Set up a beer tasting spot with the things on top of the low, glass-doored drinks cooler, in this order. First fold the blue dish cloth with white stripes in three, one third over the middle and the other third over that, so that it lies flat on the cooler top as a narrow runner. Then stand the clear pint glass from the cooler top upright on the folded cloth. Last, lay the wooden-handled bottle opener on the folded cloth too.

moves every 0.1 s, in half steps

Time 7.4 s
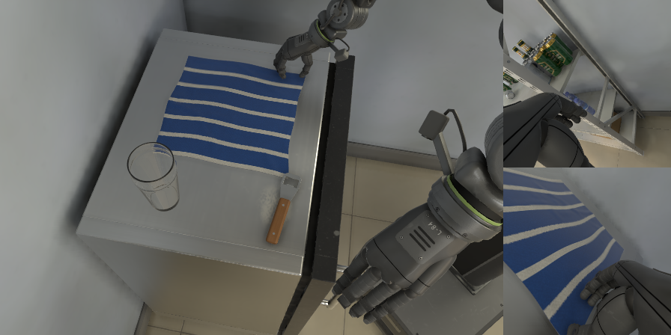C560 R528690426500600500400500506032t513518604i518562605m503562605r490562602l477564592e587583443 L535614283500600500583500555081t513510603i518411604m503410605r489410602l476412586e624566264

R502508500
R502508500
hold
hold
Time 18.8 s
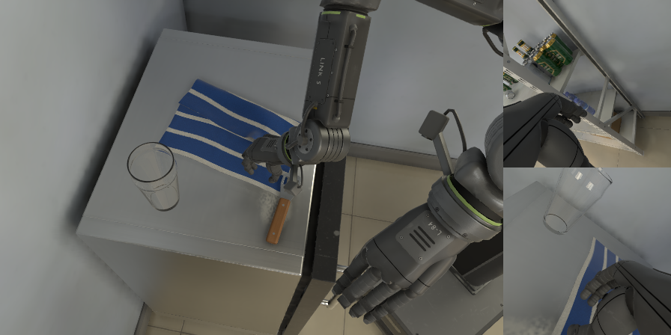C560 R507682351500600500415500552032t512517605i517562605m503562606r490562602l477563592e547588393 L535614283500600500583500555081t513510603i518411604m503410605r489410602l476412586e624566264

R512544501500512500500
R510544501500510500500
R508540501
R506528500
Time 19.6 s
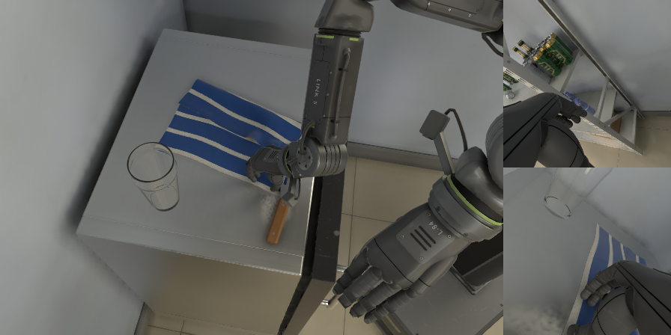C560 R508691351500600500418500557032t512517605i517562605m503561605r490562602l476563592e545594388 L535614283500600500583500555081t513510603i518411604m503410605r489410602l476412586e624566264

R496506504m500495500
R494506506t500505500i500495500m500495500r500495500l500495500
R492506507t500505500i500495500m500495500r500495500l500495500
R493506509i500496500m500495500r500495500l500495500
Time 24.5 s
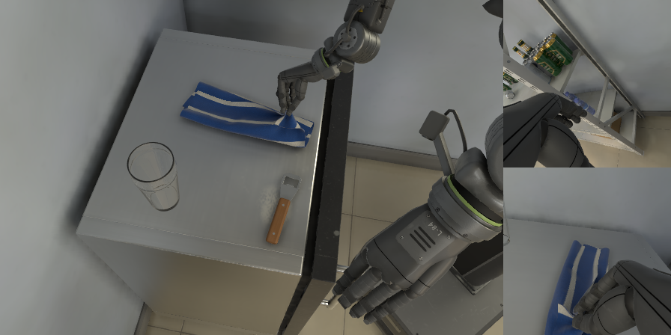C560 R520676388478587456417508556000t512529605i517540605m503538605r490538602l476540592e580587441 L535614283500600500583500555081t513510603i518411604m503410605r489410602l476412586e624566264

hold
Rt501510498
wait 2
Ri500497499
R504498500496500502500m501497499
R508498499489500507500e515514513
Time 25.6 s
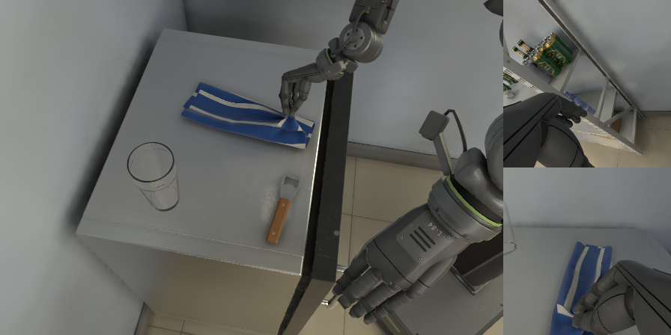C560 R521677388473579445417509554000t512530605i517541605m504539606r490538602l476540592e585591445 L535614283500600500583500555081t513510603i518411604m503410605r489410602l476412586e624566264

R512530499467500517500e546586543
R510532499469500516500e553598542
R510532495471500514500e557604538
R508524495e544582525
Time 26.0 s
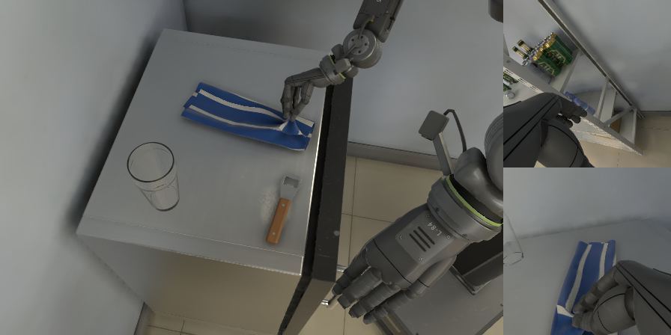C560 R522680388467568434416511553000t512530605i517541605m504539606r490538602l476540592e592605452 L535614283500600500583500555081t513510603i518411604m503410605r489410602l476412586e624566264

R506514494488500505500
hold
hold
hold
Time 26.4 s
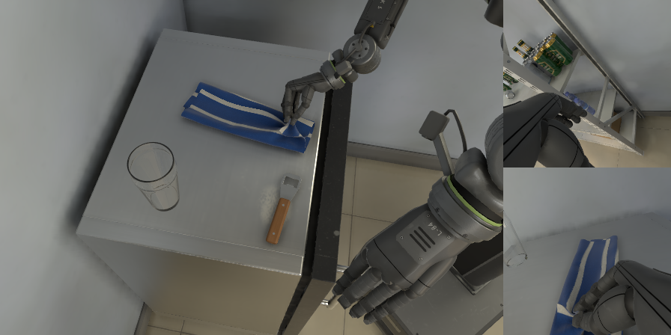C560 R523683387466562429416513552000t512530605i517541605m504539606r490538602l476540592e596611453 L535614283500600500583500555081t513510603i518411604m503410605r489410602l476412586e624566264

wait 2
R504498500
R502498498
R495494486502500500500e488504497
R486490473506498498500e477510494
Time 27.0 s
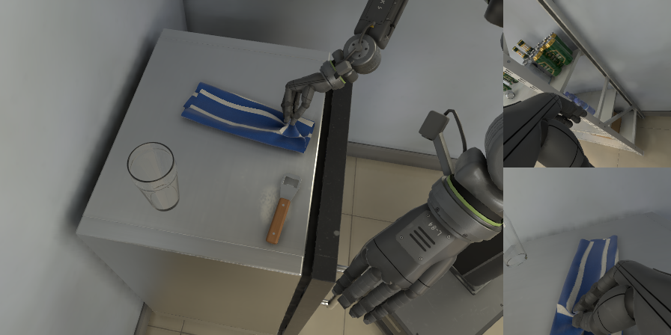C560 R522683387466562429416513552000t512530605i517541605m504539606r490538602l476540592e595611453 L535614283500600500583500555081t513510603i518411604m503410605r489410602l476412586e624566264

R475486462508498497500
R470484454510498495500
R470482454508500495500
R477484460508500495500
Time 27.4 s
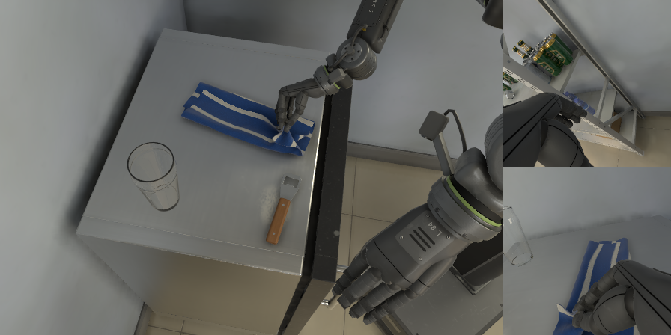C560 R519681382467565432415512552000t512530605i517541605m504539606r490538602l476540592e589613451 L535614283500600500583500555081t513510603i518411604m503410605r489410602l476412586e624566264

R486488471
hold
hold
hold
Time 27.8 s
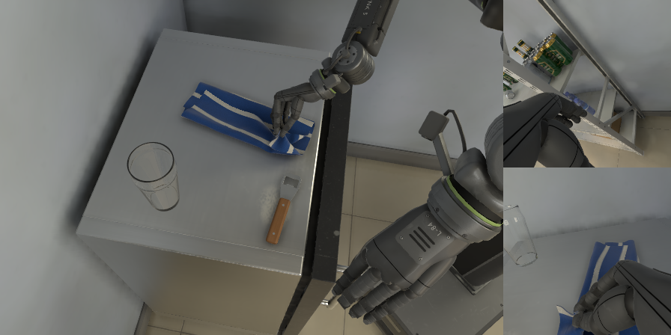C560 R516680377468568433416512552000t512530605i517541605m504539606r490538602l476540592e586613450 L535614283500600500583500555081t513510603i518411604m503410605r489410602l476412586e624566264

hold
R498492498510500497500
R494484496519500490500
R492476495531500486500
R489474493535500483500
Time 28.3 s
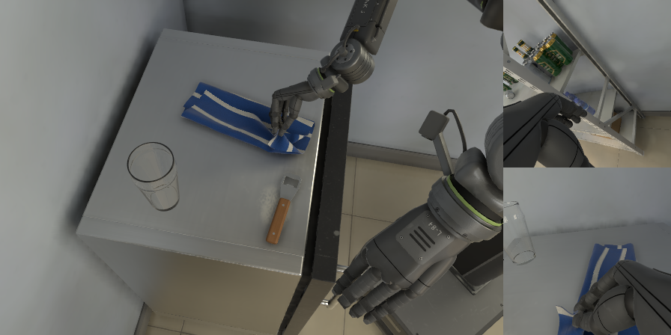C560 R515679377470572437416511553000t512530605i517541605m504539606r490538602l476540592e584613449 L535614283500600500583500555081t513510603i518411604m503410605r489410602l476412586e624566264

R489474493537500483500
R492476495533500483500
R496482496523500488500
hold
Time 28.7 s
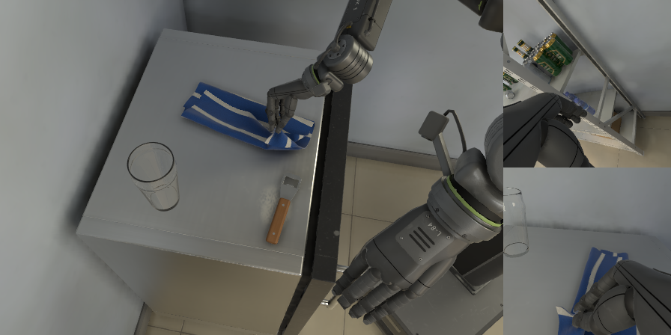C560 R513675377477585453417508555000t512530605i517541605m504539606r490538602l476540592e580614446 L535614283500600500583500555081t513510603i518411604m503410605r489410602l476412586e624566264

hold
hold
hold
hold
R513504509492500503500
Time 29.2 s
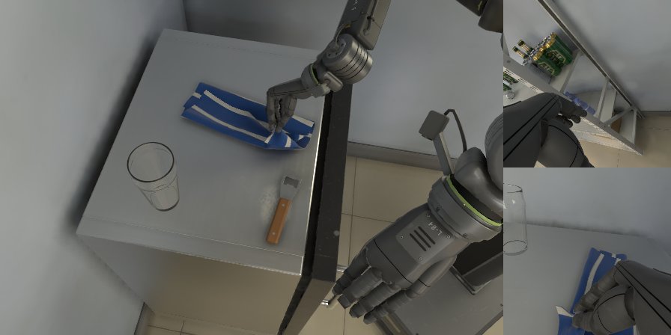C560 R513675377478587455417508555000t512530605i517541605m504539606r490538602l476540592e579614446 L535614283500600500583500555081t513510603i518411604m503410605r489410602l476412586e624566264

R524510520485500507500
R537516533475500514500
R545522541469500516500
R547528540467500517500
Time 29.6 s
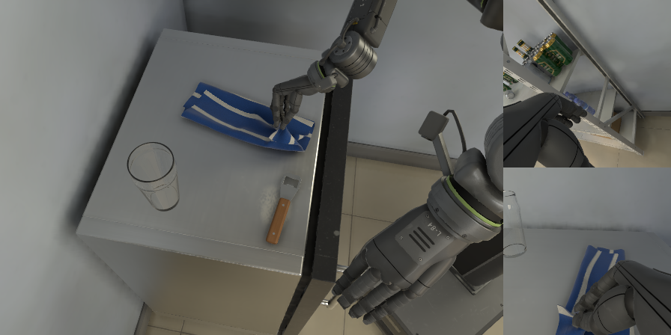C560 R517677381473580447417509555000t512530605i517541605m504539606r490538602l476540592e586612450 L535614283500600500583500555081t513510603i518411604m503410605r489410602l476412586e624566264

R545532537469500514500
R537532531473498512500
R530530524479498510500
R521520516
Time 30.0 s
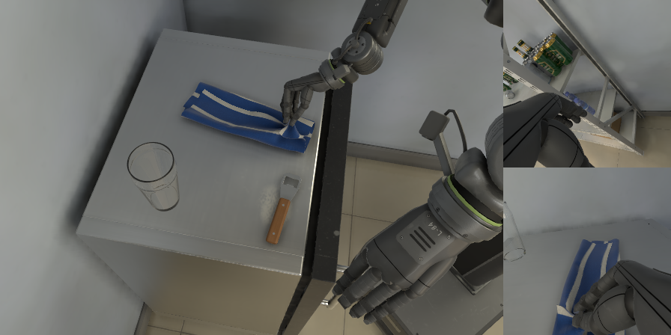C560 R522681385469570436416511553000t512530605i517541605m504539606r490538602l476540592e595611453 L535614283500600500583500555081t513510603i518411604m503410605r489410602l476412586e624566264

hold
hold
hold
hold
hold
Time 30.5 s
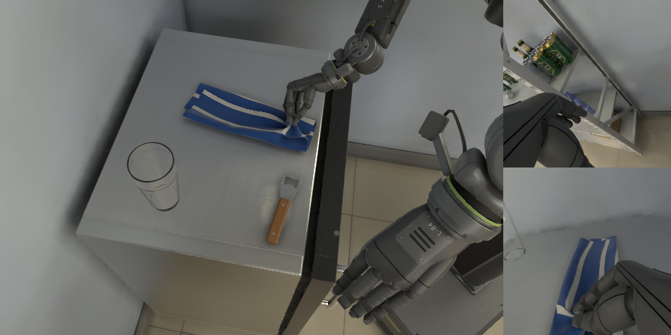C560 R524683387468567433415512552000t512530605i517541605m504539606r490538602l476540592e596612454 L535614283500600500583500555081t513510603i518411604m503410605r489410602l476412586e624566264

Rt501508498i500498499m500499499r500502500l500502500
Rt501500499i501506501m499508500r499510501l499508501
Rt500492499i500515501m499515500r499518500l499516501
Rt500489499i500518500m500517500r499519500l500517500
Ri500516499m500513499r501513500
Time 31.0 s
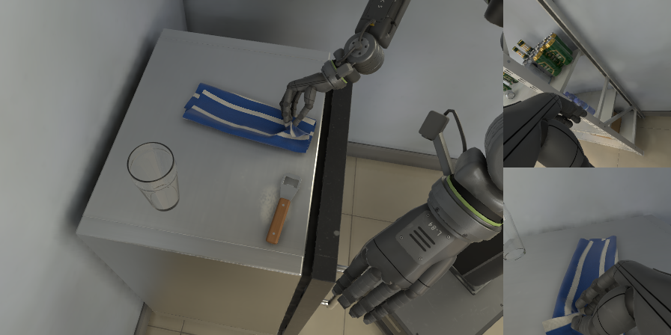C560 R524683387468567433415512552014t512525605i518551606m503551606r489553603l475553593e596612454 L535614283500600500583500555081t513510603i518411604m503410605r489410602l476412586e624566264

Ri500509499m500508499r501507500l501506499
Rl501505500
Rm500502500l501503500
hold
